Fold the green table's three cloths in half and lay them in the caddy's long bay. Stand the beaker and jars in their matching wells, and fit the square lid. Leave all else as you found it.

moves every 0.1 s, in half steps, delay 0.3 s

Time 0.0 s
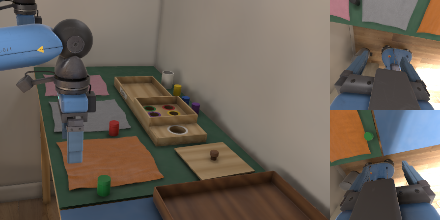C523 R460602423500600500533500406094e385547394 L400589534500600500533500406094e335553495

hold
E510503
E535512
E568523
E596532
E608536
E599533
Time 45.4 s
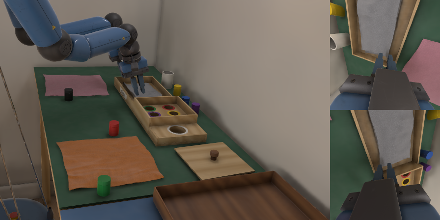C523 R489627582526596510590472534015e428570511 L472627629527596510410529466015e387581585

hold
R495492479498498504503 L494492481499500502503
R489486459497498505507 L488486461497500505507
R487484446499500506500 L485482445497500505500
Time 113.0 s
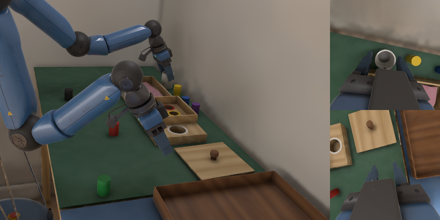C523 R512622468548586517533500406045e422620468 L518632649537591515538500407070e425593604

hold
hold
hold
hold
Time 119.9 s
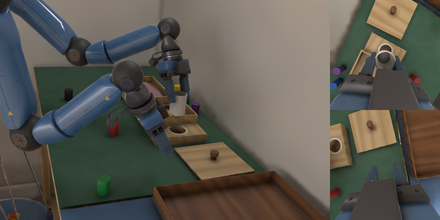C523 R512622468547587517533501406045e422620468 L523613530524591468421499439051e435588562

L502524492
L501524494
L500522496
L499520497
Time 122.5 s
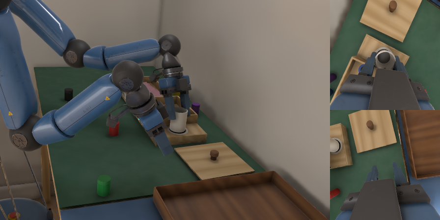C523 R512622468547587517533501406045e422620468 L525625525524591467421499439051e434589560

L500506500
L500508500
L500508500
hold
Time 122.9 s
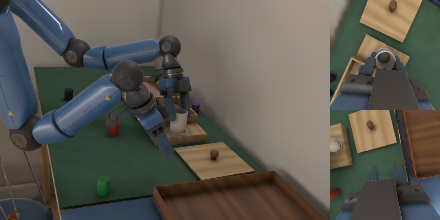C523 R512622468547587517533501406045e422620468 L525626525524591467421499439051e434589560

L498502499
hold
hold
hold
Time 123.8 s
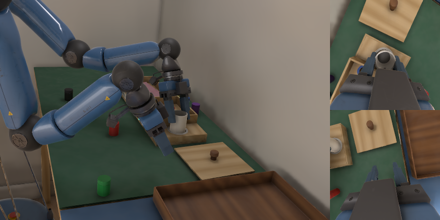C523 R512622468547587517533501406045e422620468 L525628525524591467421499439051e434590560

L500510500
L500508500
L498506499
hold
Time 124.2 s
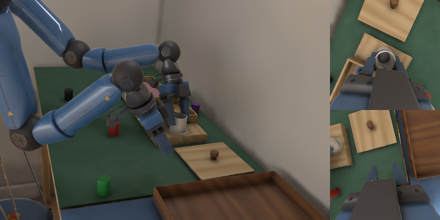C523 R512622468547587517533501406045e422620468 L525631525524591467421499439051e434590560

L498504499500502500500
hold
hold
L499502502500500500513
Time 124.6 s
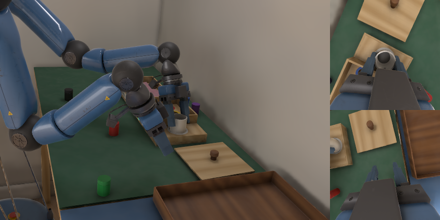C523 R512622468547586517533501406045e422620468 L525631525525591467421500439051e433590560

hold
L500500500
hold
hold
hold
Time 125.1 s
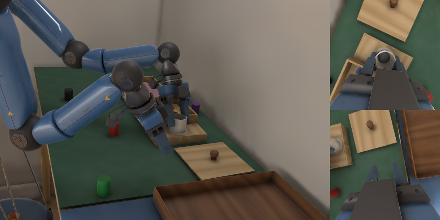C523 R512622468547587517533501406045e422620468 L525631525525591467420500440051e433591560

hold
L497488501
L496478503
L497470505
L497466505
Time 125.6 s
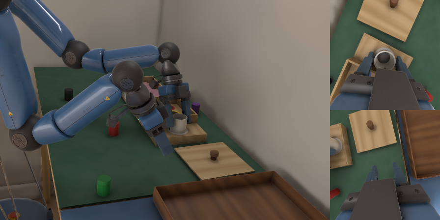C523 R512622468547587517533501406045e422620468 L525631525525591467420500440064e433591560

L496464503
L495468504
L496472507
L495476509
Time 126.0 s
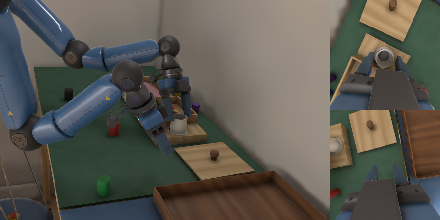C523 R512622468547586517533501406045e422620468 L524624526525591467420500440064e434590560

L497484514500496500500
L499490524500490500497
L500492536499482502500
L501492547499476502500
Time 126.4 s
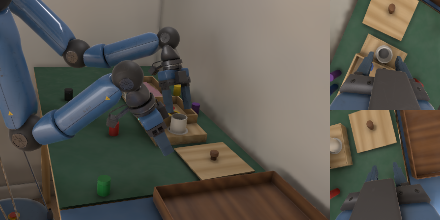C523 R512622468547587517533501406045e422620468 L523619528525591467420500440064e434590561

L503494555500472500500
L505494561500468500500
L503494564502466501497
L502496566502466501500
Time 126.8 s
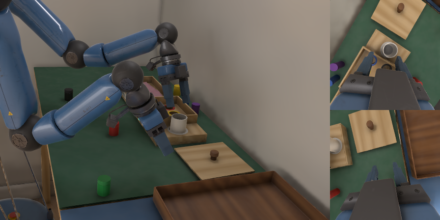C523 R512622468547587517533501406045e422620468 L524617537529591471431499428062e432592565

L505498565500466500497
L505498561500468500500
L504500558500470500497
L505502556500470500500
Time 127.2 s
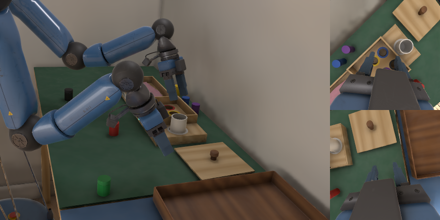C523 R512622468547586517533501406045e422620468 L524616549534591479449499414058e431594568

L506504559502470501497
L507506562502468501500
L508508564501466498500
L507510562501466498500
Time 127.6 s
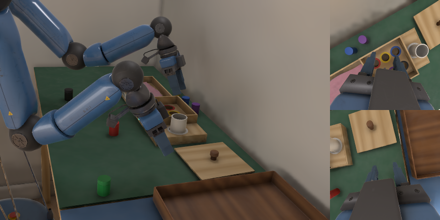C523 R512622468547587517533501406045e422620468 L526616563539591487471499404052e430595572

L508510560500468500500
L508510556500472500500
L508512551500476500500
L505514543500480500500
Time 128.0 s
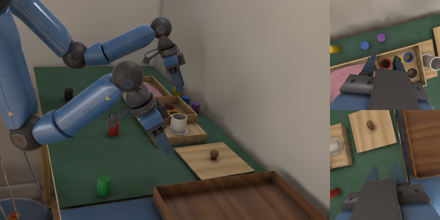C523 R512622468547587517533501406045e422620468 L527618577541591498496500400049e430596575

L505514534502484501500
L505512525500490500500
L505512516500496500500
L505514512
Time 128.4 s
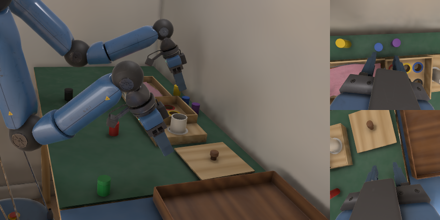C523 R512622468547587517533501406045e422620468 L529621589540591506517499401049e431594579

L504514509
L502512505
L501506503
hold
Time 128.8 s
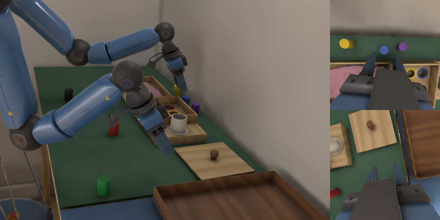C523 R512622468547587517533501406045e422620468 L530624592539592508520500402049e431594580

hold
L504508500
L511520501
L513526502
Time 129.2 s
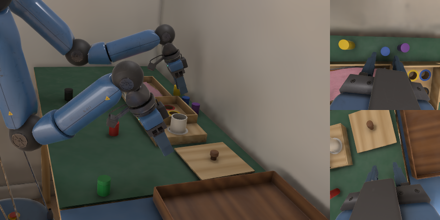C523 R512622468547587517533501406045e422620468 L530625593539592508519500402049e431594580

L514528503
L514526503
L511522501
L506516501
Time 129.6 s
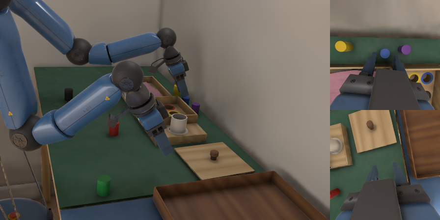C523 R512622468547587517533501406045e422620468 L532629593539592508519500402049e432593580

L504510500
L504506502
L502506501
L502504501
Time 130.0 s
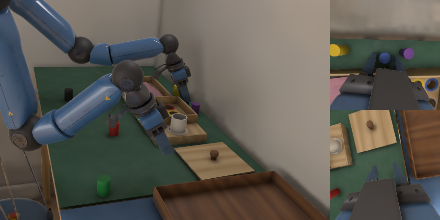C523 R512622468547587517533501406045e422620468 L535635594539592508519500402049e433592581

L502504501
hold
hold
hold
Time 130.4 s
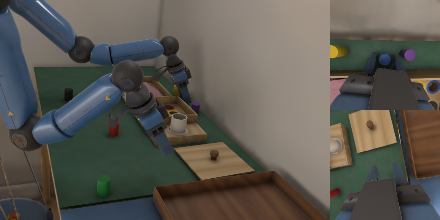C523 R512622468547587517533501406045e422620468 L536636594539592508519500402049e434591581

L500498500500500500496
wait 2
L498500499
hold
L500500500500500500496
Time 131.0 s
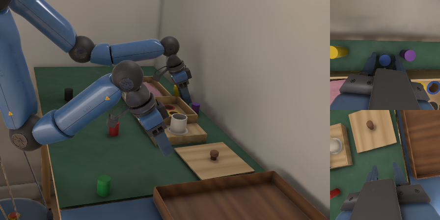C523 R512622468547587517533501406045e422620468 L536636594539592508519500402049e434591581

hold
L500498500500500500496
hold
L500500500500500500496
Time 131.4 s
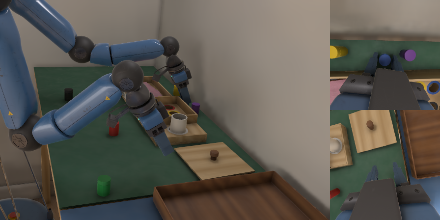C523 R512622468547587517533501406045e422620468 L536636594539592508519500402041e434591581

hold
L500500500501500498496
hold
L498498499500500500496
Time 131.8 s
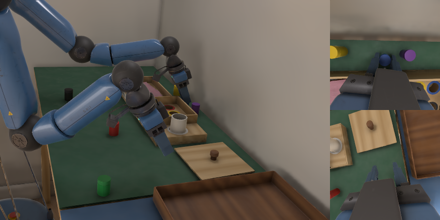C523 R512622468547587517533501406045e422620468 L536636594539592508519500402033e434591581

hold
hold
hold
L500490500
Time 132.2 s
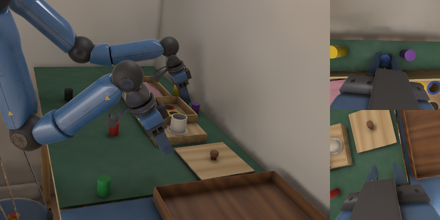C523 R512622468547587517533501406045e422620468 L536636594540591508519500402031e433592581

L500480500500502500500
L500472500
L500468500500502500500
L500466500500504500500
L498464499500506500500
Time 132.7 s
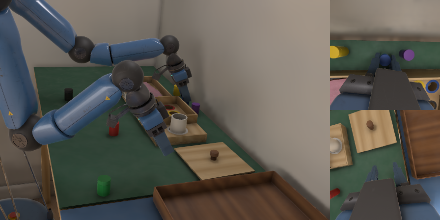C523 R512622468547587517533501406045e422620468 L536634594540591508519500402031e434591581

L499462497499508502500
L498458495500512500500
L497462492500516500500
L497470487500518500500
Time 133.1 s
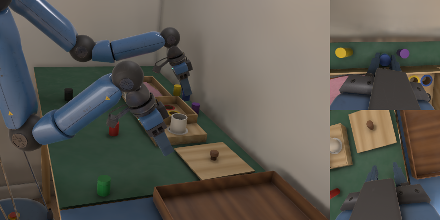C523 R512622468547587517533501406045e422620468 L536626594540591506515500401031e435589581

L497482485500520500500
L495494479500520500500
L494500472500522500500
L493500465500526500500
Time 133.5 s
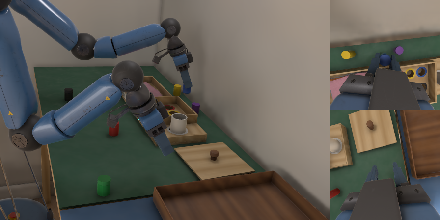C523 R512622468547587517533501406045e422620468 L535619592540591502505500400031e436589582

L491498460500528500500
L490496457500528500500
L490498453500528500500
L489500447497530501500
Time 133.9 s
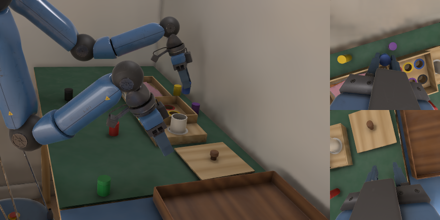C523 R512622468547587517533501406045e422620468 L534618585540592494484500401031e435590580

L489500447498530499500
L489498447500530500500
L488498444500530500500
L487498446500530500500
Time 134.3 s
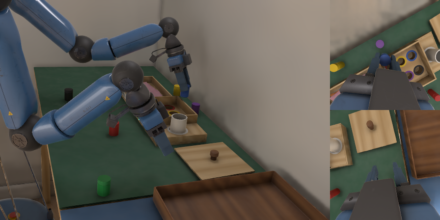C523 R512622468547587517533501406045e422620468 L532618574537591484463499407031e434591578

L488500449500528500500
L490498450500526500500
L490498454500524500500
L492498458500522500500
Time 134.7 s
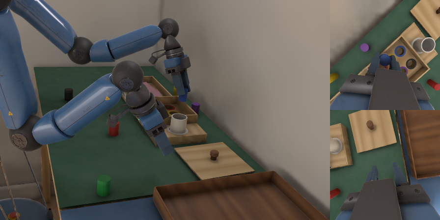C523 R512622468547587517533501406045e422620468 L529618562533591476442500418031e434591574

L493500465500520500500
L495498470499516502500
L496498478497512501500
L497500483500510500500
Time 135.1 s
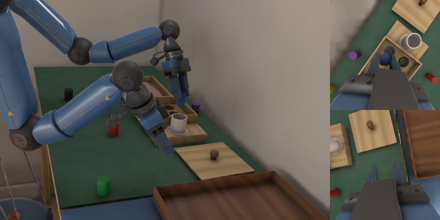C523 R512622468547587517533501406045e422620468 L527618552528591471429500430031e435590571

L498506490500506500500
L501510494500504500500
L501518498500504500500
L501522498501504498500
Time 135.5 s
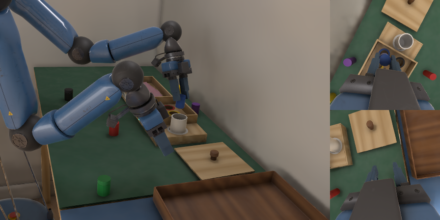C523 R512622468547587517533501406045e422620468 L526618547525591468422499437031e436589570

L501522498
L501520498
L500516500
L500514500
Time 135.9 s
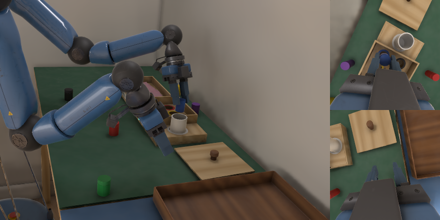C523 R512622468547587517533501406045e422620468 L527622547524591468421500439031e435589570

L500512500
L500510500
L500508500
L498504499
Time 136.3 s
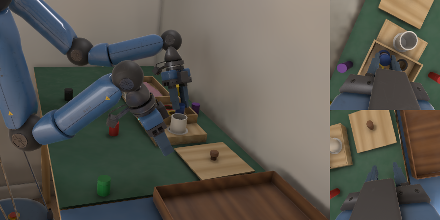C523 R512622468547587517533501406045e422620468 L527626547525591468421500439031e435590570

L498502499
hold
hold
hold
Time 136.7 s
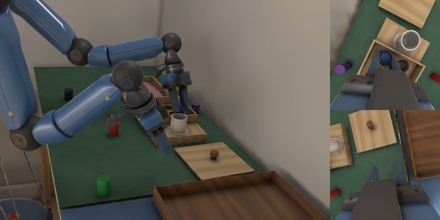C523 R512622468547587517533501406045e422620468 L527628546525591468421500439031e434591570

L501498503
L502500501
L502502501
L500504500
L500508500
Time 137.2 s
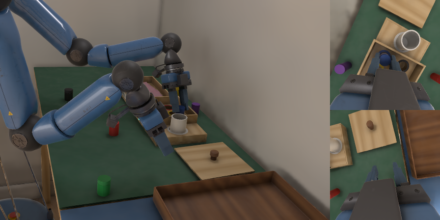C523 R512622468547587517533501406045e422620468 L527628547525591468421500439031e434591570

L500510500
L500508500
L497506501
hold
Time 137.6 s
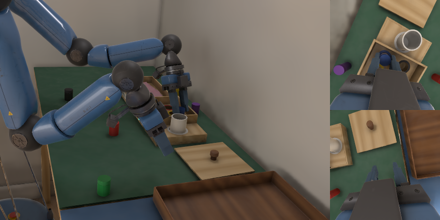C523 R512622468547587517533501406045e422620468 L527630547525591468421500439031e434591570

L500500500
hold
hold
L500502500
L500506500
